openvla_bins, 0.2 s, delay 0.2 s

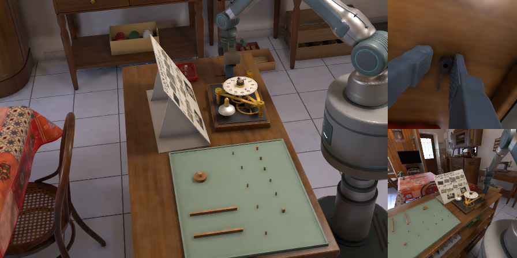R 154 -239 2310, 6 85 52, 9 52 -85, 28. Base. Camera 1242, -5 -79 -61

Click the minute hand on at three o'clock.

128 128 129 128 128 127 1 128 128 128
